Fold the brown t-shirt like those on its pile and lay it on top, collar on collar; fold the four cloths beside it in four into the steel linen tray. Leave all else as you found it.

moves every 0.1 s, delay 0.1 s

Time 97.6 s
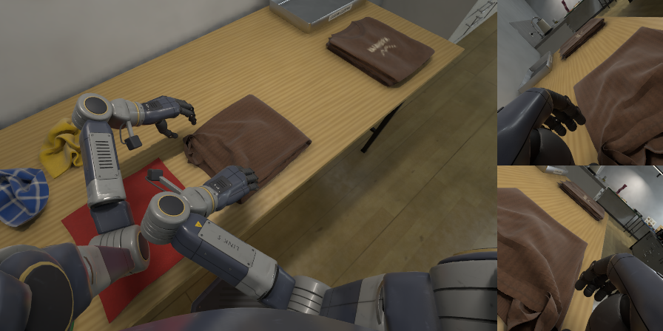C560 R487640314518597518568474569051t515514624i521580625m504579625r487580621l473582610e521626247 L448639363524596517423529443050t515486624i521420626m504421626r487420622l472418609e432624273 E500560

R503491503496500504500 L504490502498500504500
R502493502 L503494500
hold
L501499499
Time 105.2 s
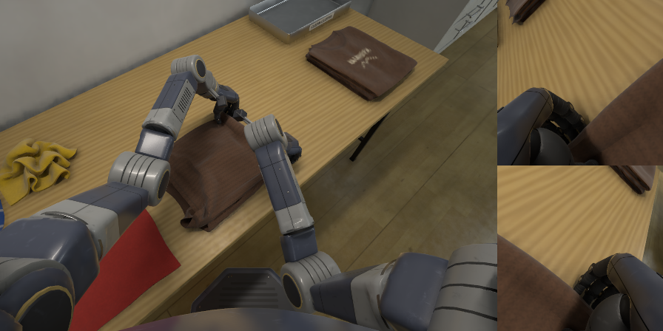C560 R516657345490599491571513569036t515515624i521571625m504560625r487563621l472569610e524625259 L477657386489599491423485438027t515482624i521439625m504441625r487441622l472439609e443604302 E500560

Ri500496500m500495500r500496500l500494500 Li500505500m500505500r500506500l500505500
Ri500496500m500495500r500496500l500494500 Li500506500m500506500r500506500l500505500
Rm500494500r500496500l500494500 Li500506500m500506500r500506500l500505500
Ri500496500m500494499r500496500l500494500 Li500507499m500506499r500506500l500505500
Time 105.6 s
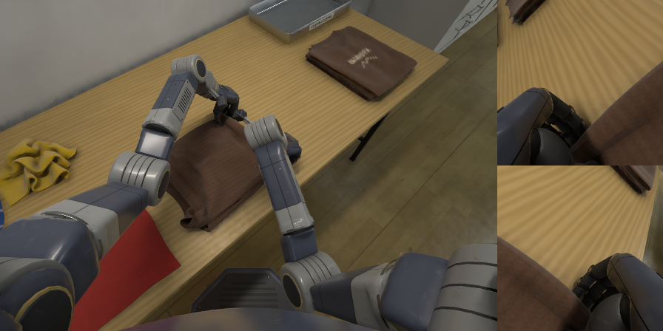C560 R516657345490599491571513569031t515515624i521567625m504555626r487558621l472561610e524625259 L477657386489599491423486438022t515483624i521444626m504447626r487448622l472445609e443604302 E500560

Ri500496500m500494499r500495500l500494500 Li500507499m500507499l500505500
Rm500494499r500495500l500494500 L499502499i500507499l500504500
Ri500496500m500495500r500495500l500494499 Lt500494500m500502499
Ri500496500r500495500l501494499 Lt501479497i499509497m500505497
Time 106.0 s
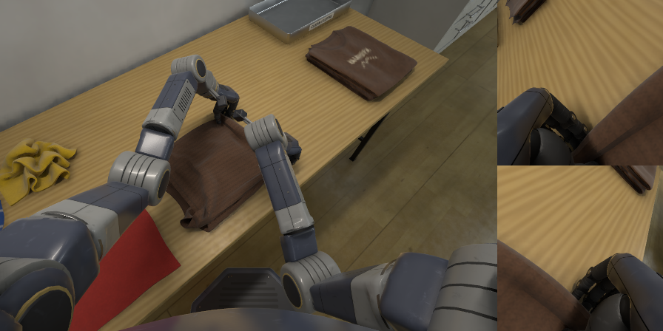C560 R515657345490599491571514569026t515515624i521562625m503549626r487552621l472554610e524625259 L477657387489599491423486438018t515484624i521451625m504451626r487452622l472450609e443604302 E500560

Ri500496500r500495500l501495500 Lt503464490i498514493m501508495
Ri500496500 Lt505453483i498520490m501512494
Ri500496500 Lt505456482i497519490
Ri500496500 Li496516491
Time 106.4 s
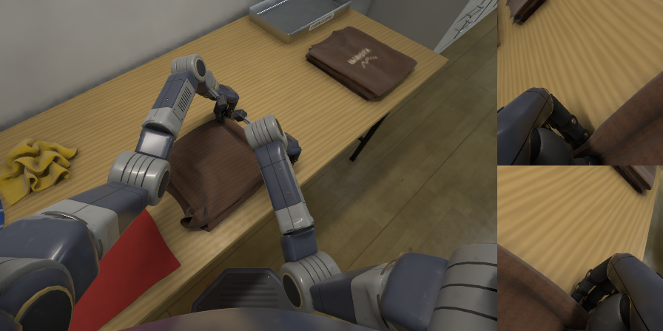C560 R516657345490599491571514569023t515515624i521557625m503548626r487547621l473549610e524625259 L477657387489599491423485437006t515475624i521455624m506454625r487453622l472451609e443604303 E500560

Ri500495500 Lt505457482i497518490
Ri500495500
Ri500495500
Ri500494499 Lt505458482i497520489
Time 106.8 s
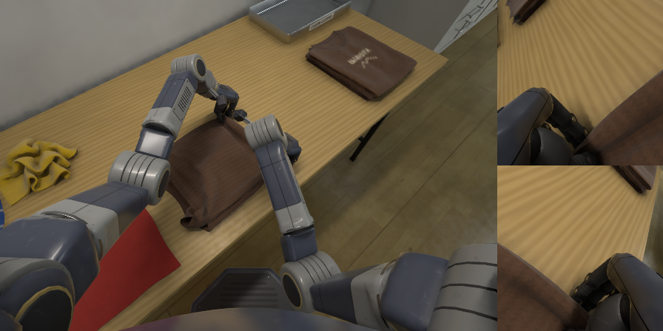C560 R516657345490599491571514569021t515515624i521553626m504548626r487547621l473549610e524625259 L477657387489599491423485438005t515474624i521454624m506453625r487453622l472451609e443604303 E500560

R500501499i500494498 L500503499
R500498498t501522497i500493497m501495497 L500500498
R499494498t503536491i499487494m501492495 L499496498
R498488498500500500500t505547483i498482490m502489493 L498490497
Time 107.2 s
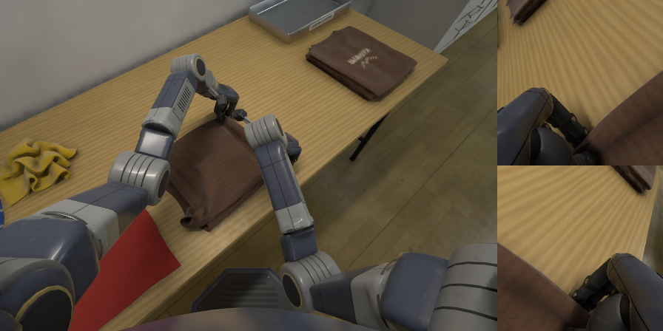C560 R515656345490599491571514569008t515524624i521548624m504546625r487547621l473549610e524625259 L476656386489599491423485438005t515473624i521453625m506453625r487453622l472451609e443604302 E500560

R498484497t504541484i497481491 L498485497t504459482
R498482497e491496503 L498482497
R499481497t505540483i497480490m503490495 L498481496
R499484497t505541482i497479489 L498484497
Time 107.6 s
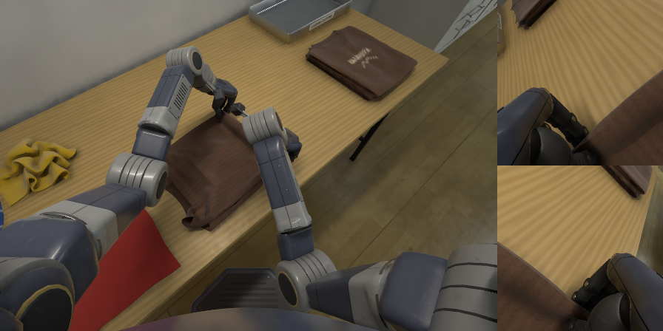C560 R514649344490599491571514569005t515526624i521547625m502546625r487547621l473549610e521624259 L475649385489599491423486438004t515472624i521453625m506453625r487453622l472451609e442605302 E500560

R499489498t505542482 L498489498
R500494499 L499493499
Rt505542481 L500497499
Rm503489494
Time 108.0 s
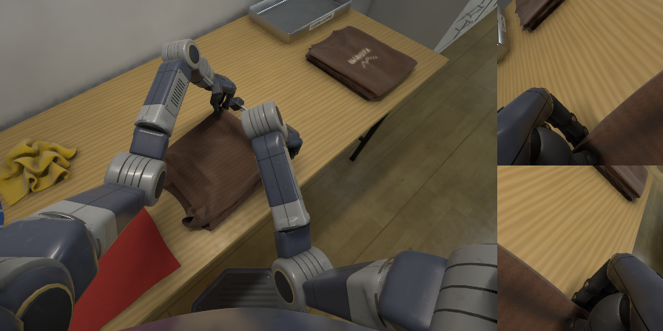C560 R514646343490599491571514569005t515527624i521547625m502547625r487547622l473549610e520623260 L475646385489599491423486437004t516472624i521453625m506453625r487453622l472451609e442604302 E500560

hold
hold
R499494497 L499494497501500499500
R497488496501500499500 L497487495501499499500
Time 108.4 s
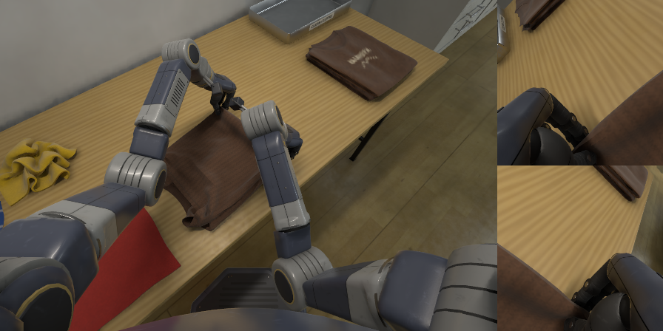C560 R514645343490599490571514569005t515527624i521547625m503547626r487547622l473549610e520623260 L475645385489599491423486438004t516472624i521453625m506453625r487453622l472451609e441605301 E500560

R494480494503499498500 L494480493502498498500
R492475491503499497500 L493475492503498497500
R491472489503499496500 L491472490503498496500t505459481
R490470488503499496500 L489470488503498496500
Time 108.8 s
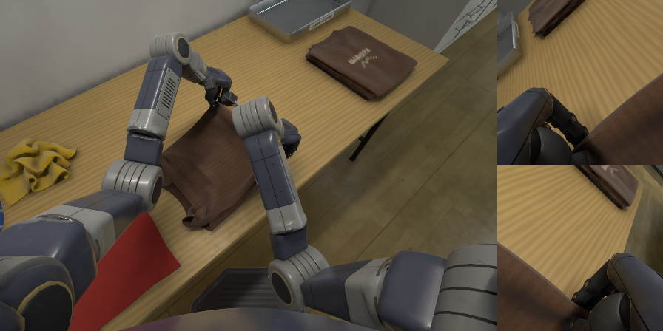C560 R511635340495600495571508570005t515527624i521547625m503547626r487547622l473549610e518622260 L472635382494600495425492435004t515472624i521452625m506453625r487453622l472451609e439608299 E500560

R488470487503498497500 L488469487502498497500
R487471487503497498500m502489493 L487471486502498498500
R487474487502497498500e485492498 L488474487502499498500m499512493
R488477487501498498500e481491495 L488477487501499498500
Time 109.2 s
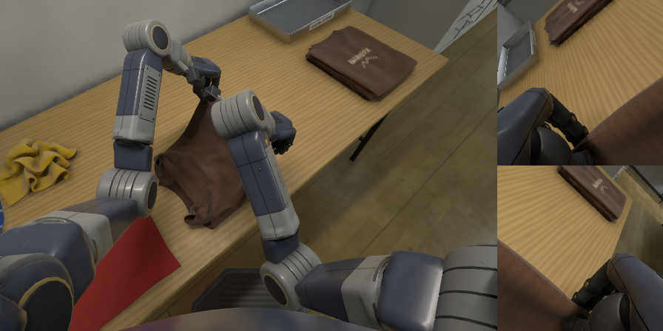C560 R505623335499600499568502573005t515527624i521547625m504547625r487547622l473549610e513620260 L466623377498600499426498433004t515471624i521452625m506452626r487453622l472451609e436610296 E500560

R490482489501498499500e484493495 L490482489501499499500
R494488492e490495496 L493487492500499499500
R498494495e495497498 L498493495
Re498499499 L500497498500500500500
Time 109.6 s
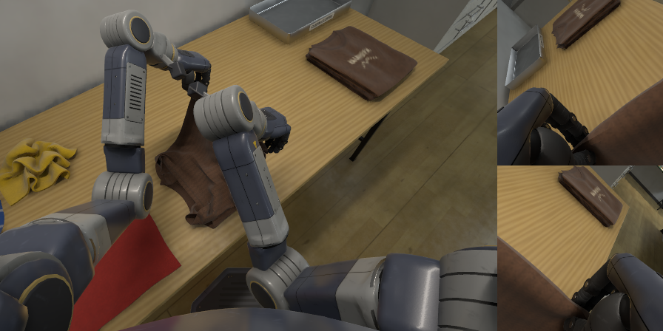C560 R502617332500600500567500574005t515527624i521547625m504547625r487547622l473549610e508618259 L463617373500600500427500432004t515471624i521452625m505452626r487453622l472451609e435610296 E500560

hold
hold
hold
hold
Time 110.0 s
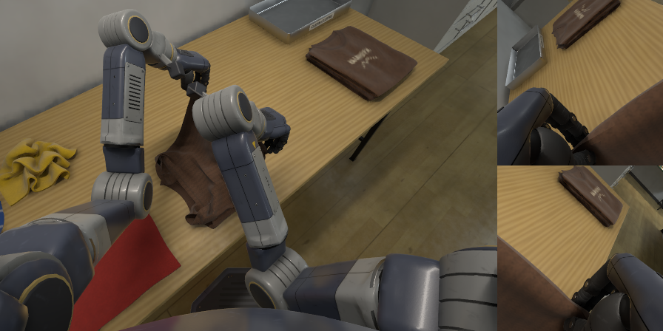C560 R502617332500600500567501574005t515527624i521547625m504547625r487547622l473549610e508618258 L463617373500600500427500432004t515471624i521452625m505452626r487453622l472451609e434610296 E500560

R501499499
hold
hold
R501499499 L501499499
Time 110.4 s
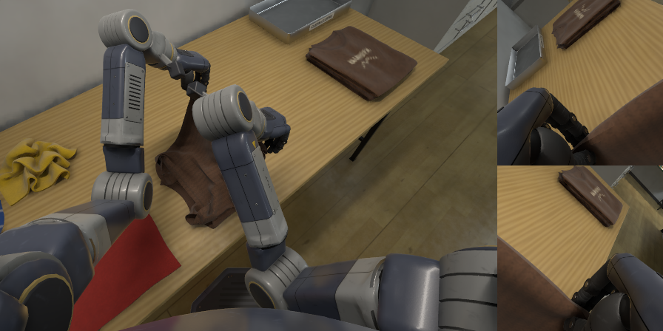C560 R502617332500600500567501574005t515527624i521547625m504547625r487547622l473549610e508618258 L463617373500600500427500432004t515471624i521452625m505452626r487453622l472451609e435610296 E500560

R501497499 L501497499
R501493499e500494500 L501493499e498493501
R501488499e501488500 L501487499e498487500
R501483499e501483499 L501483499e500482500
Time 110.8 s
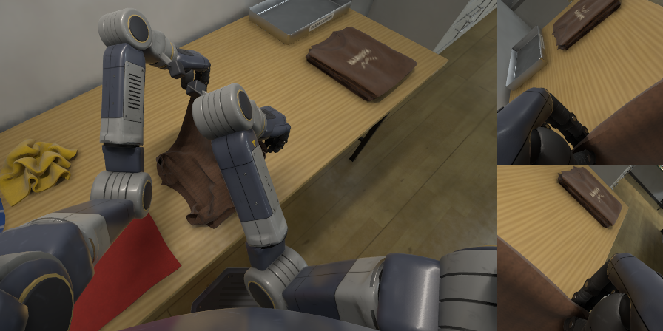C560 R502617332499600500567501574005t515527624i521547625m504547625r487547622l473549610e508618258 L463617373500600500427500432004t515471624i521452625m505452626r487453622l472451609e434610296 E500560

R501479498e500480500 L501479498e500480500
R501475498e499478501 L501475499e500477502
R501473499e498477502 L500473499e500476503
R501475499e498477502 L500474499e500477502
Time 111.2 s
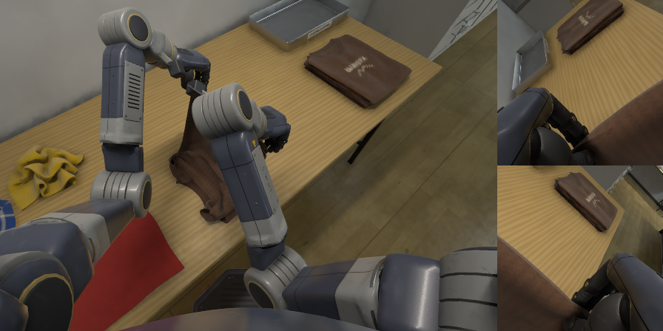C560 R502615332499600500567500574005t515527624i521547625m504547625r487547622l473549610e507617259 L463616373500600500427500432004t515471624i521452625m505452626r487453622l472451609e434609297 E500560

R501478499e500479501 L501477499e500478501
R501479499e500479500 L501478499e500479501
R501479499e500479500 L501478499e500479501
R501479499e500480500 L501479499e500479500
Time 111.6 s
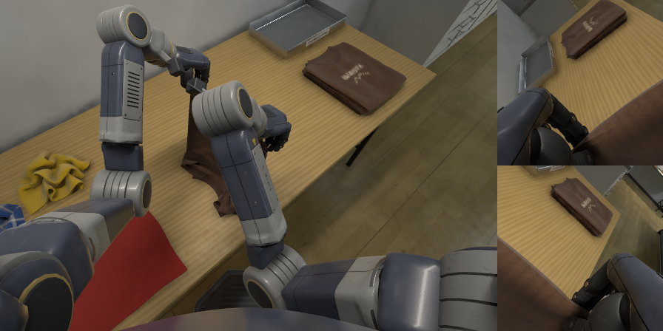C560 R502615332500600500567501574005t515527624i521547625m504547625r487547622l473549610e507617259 L463615373500600500427500432004t515471624i521452625m505452626r487453622l472451609e434609297 E500560

R501479499e500480500 L501479499e500479500
R501480499e501480500 L501480499e500479500
R500479498e500479500 L501479499e500479500
R501478498e500479500 L500478498e500478501
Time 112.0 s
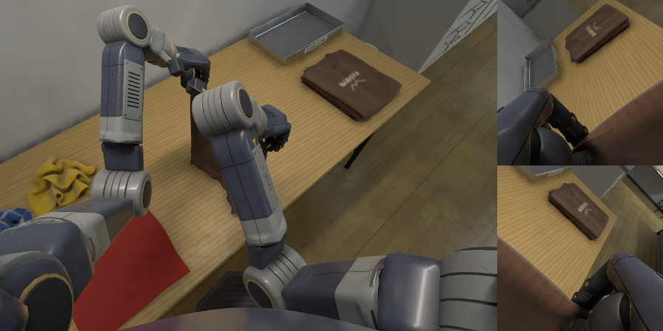C560 R502615332500600500567501574005t515527624i521547625m504547625r487547622l473549610e507617259 L463616373500600500427500432004t515471624i521452625m505452626r487453622l472451609e434609297 E500560

R501477499e500479501 L500477498e500478501
R501478499e500479501 L501477499e500478501
R501478499e500479500 L501478499e500478501
R501479499e500479500 L501479499e500478501
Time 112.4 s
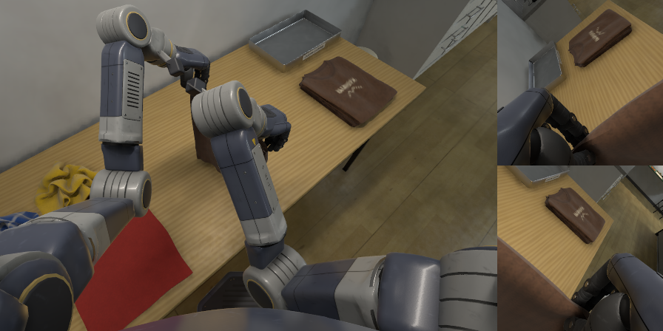C560 R502615332500600500567500574005t515527624i521547625m504547625r487547622l473549610e507617259 L463615373500600500427500432004t515471624i521452625m505452626r487453622l472451609e434609297 E500560

R501479499e500479500 L501478499e500479501
R501479498e500479500 L501478499e500479501
R501479498e500479500 L501479498e500479500
R501479498e500479500 L501479498e500479500
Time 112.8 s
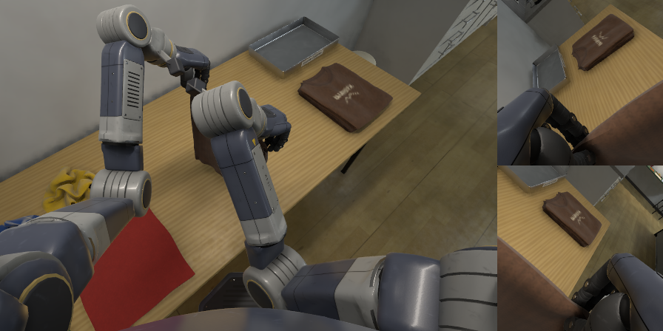C560 R502615332500600500567501574005t515527624i521547625m504547625r487547622l473549610e507617259 L463616373500600500427500432004t515471624i521452625m505452626r487453622l472451609e434609296 E500560

R501479499e500479500 L501479499e500479501
R501481499e501480500 L501480499e500479500
R501485499e503482498 L501485499e500481498
R501490499e503489499 L501490499e500488499
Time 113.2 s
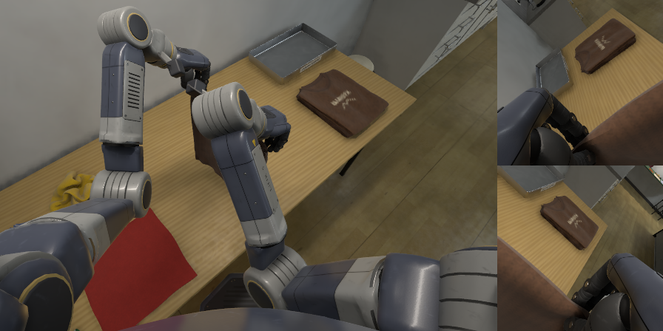C560 R502617332500600500567501574005t515527624i521547625m504547625r487547622l473549610e508618258 L463617373500600500427500432004t515471624i521452625m505452626r487453622l472451609e434610296 E500560

Re501496500
hold
hold
hold
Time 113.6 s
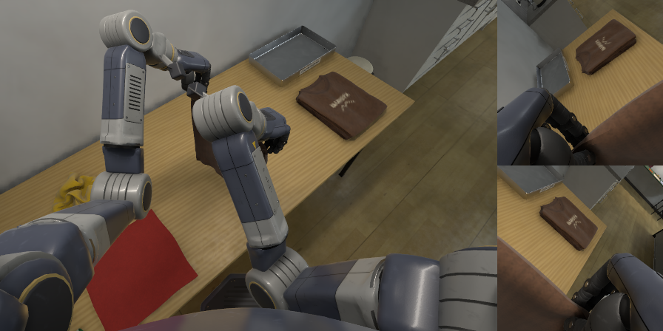C560 R502617332500600500567500574005t515527624i521547625m504547625r487547622l473549610e508618258 L463618373500600500427500432004t515471624i521452625m505452626r487453622l472451609e434610296 E500560

hold
hold
hold
hold
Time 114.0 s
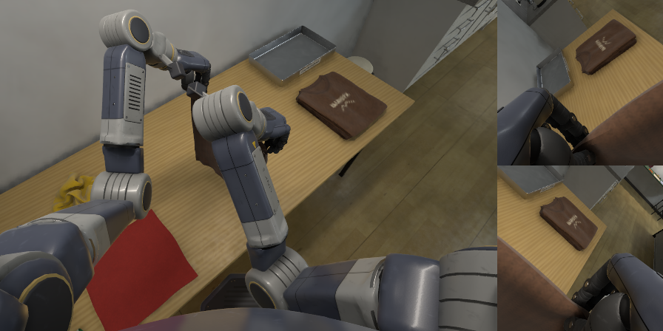C560 R502617332500600500567500574005t515527624i521548625m504547625r487547622l473549610e508618258 L463617373500600500427500432004t515471624i521452625m505452626r487453622l472451609e434610296 E500560

hold
R504499501501498499500 L500499498501498500500
R507499504501495499500e500500498 L499499497501495499500
R510499507502493499500e498500496 L499498496501492499500
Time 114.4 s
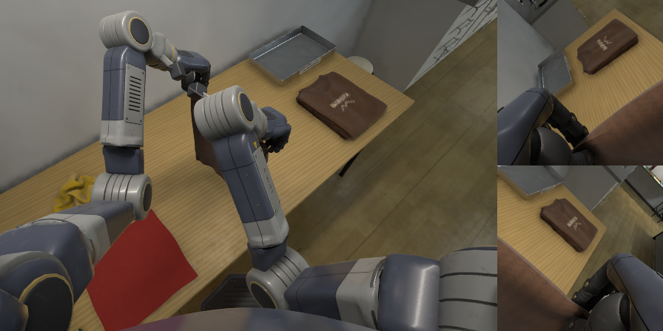C560 R503617333501600500564499576005t515527624i521548625m504547625r487547622l473549610e508618258 L463618373500600501429501429004t515471624i521452625m505452626r487453622l472451609e434611295 E500560

R512498510502491499500e502502499 L500498495502491499500
R514499512503489498500e507504503 L500499495503489498500
R515499514503488498500 L500498495503488498500
R515499515503488498500 L501498494502488498500
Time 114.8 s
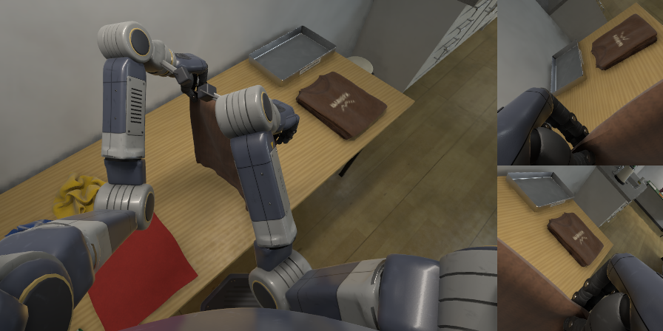C560 R509617339503600504552495586005t516527624i521548625m504547625r487547622l473549610e511619258 L462617372503600504442505419004t515471624i521452625m505452626r487453622l472451609e435615290 E500560

R515498515503488498500 L501498494503488499500
R514499514503487499500 L501499493503487499500
R513498514504487499500 L502499492503487499500
R513498515504488499500 L503498492503488499500t506460482
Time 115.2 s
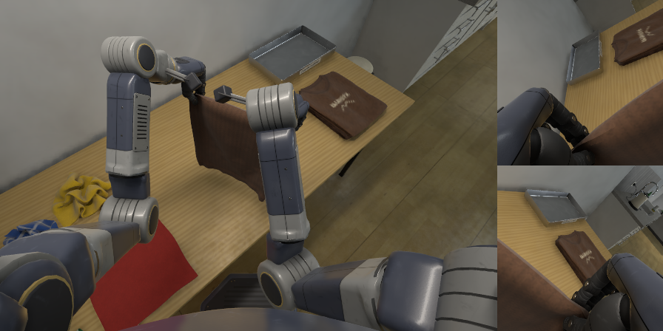C560 R514616346504600509534490594005t517528624i521548625m504547625r487547622l473549610e514621260 L462617369504600509458510410004t514471624i521452625m505452626r487452622l472451609e437619285 E500560

R513499515503488499500 L504498492503488499500
R512498516503487499500 L504498493503487499500
R511498516504487499500 L504498493503487499500
R510498516504488500500 L505498493503488500500
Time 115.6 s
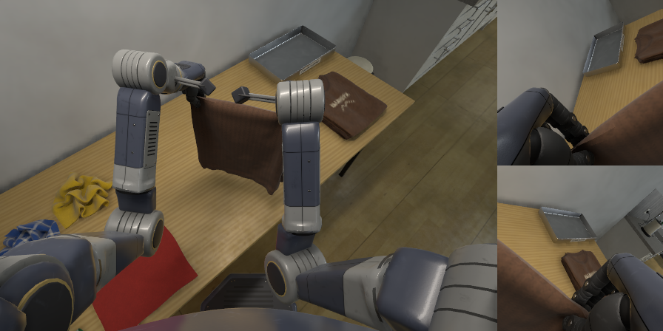C560 R519616354503599514515485598005t518528624i521549625m504547625r487547622l473549610e517621264 L464616367503599514476515404004t513471624i521452625m505451626r487452622l472451609e439622280 E500560

R510499515504488500500 L506498492503488500500
R509498514504489500500 L506499492503489500500
R508499513503490500500 L506499493503490500500
R505499510502492500500 L505498494502492500500
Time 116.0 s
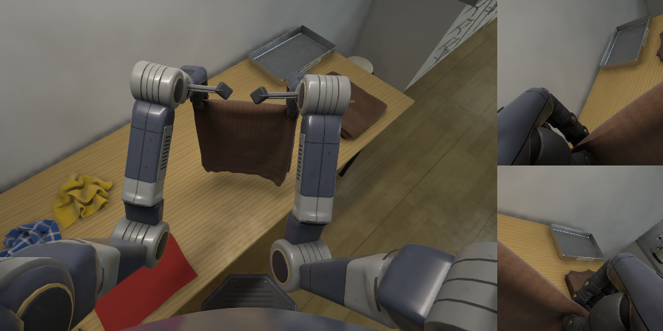C560 R523616361501598519499481598004t519529624i521549625m504547625r487547622l473549610e519621267 L466616364501598519493519402004t513471624i521452625m505451626r487451623l472451609e442624276 E500560

R504498507502494500500 L503499495501494500500
L501499497501497500500
hold
hold
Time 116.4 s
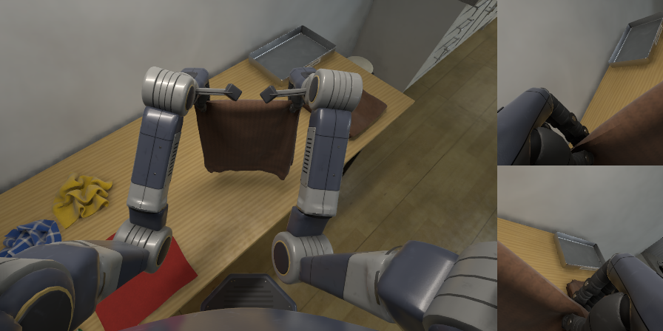C560 R524616363500598521494479598004t519529624i521549625m504547625r487547622l473549610e520621269 L467616364500598520498520402004t512471624i521452625m505451626r487451623l472451609e442624275 E500560

hold
hold
hold
B500499500
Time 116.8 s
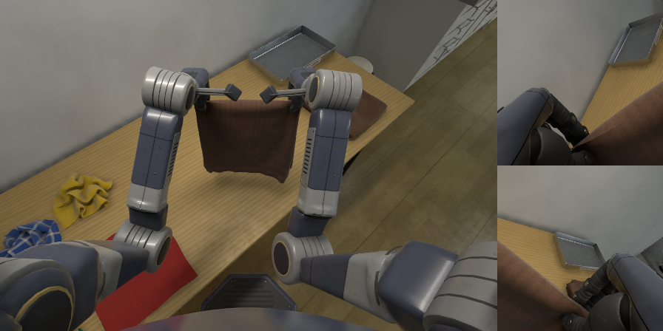C560 R524616363500598521494479598004t519529624i521549625m504547625r487547622l473549610e520621269 L467616364500598520498520402004t512471624i521452625m505451626r487451623l472451609e442624275 E500560

B501496502
B503491504
L502499499 B505486506
B507481508
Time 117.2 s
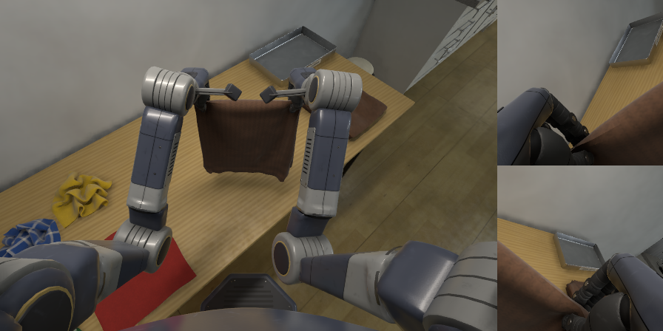C560 R524615363500598521494479598004t519529624i521549625m504547625r487547622l473549610e521621269 L467616364500598520498520402004t512471624i521452625m505451626r487451623l472451609e444624276 E500560

B508476511
R503500500 B509471513
B511467514
B513464516
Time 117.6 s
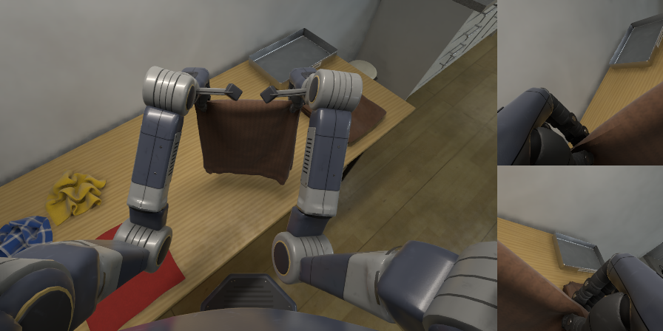C560 R524616363500598521494479598004t519529624i521549625m504547625r487547622l473549610e520621269 L467616364500598520498520402004t512470624i521452625m505451626r487451623l472451609e443624276 E500560

B514460518
B515456520
B516452522
B518448523
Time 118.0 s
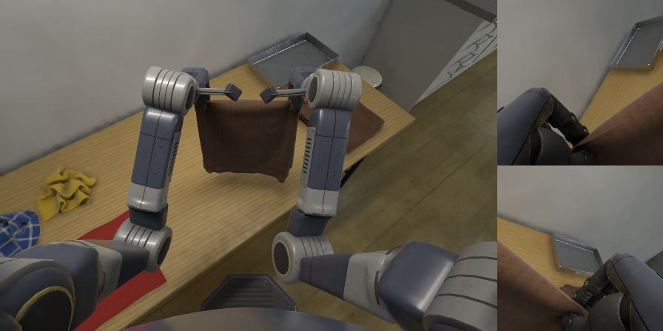C560 R524616363500598521494479598004t519529624i521549625m504547625r487547622l473549610e520621269 L467616364500598520498520402004t512470624i521452625m505451626r487451623l472451609e443624276 E500560

B519445524
B520443526
B521440527
B522437528
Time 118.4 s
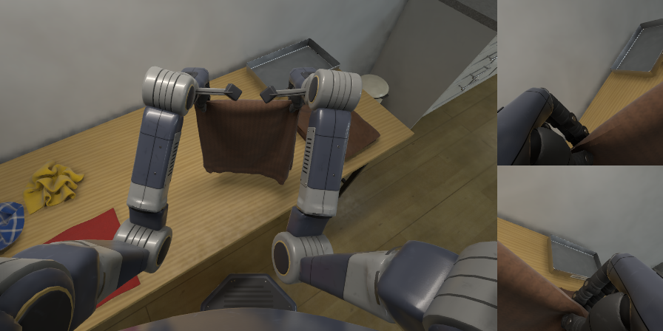C560 R524616363500598521494479598004t520529624i521549625m504547625r487547622l473549610e520621269 L467616364500598520498520402004t512470624i521452625m505451626r487451623l472451609e442624276 E500560

B523436529
B523434530
B524432530
B525431531
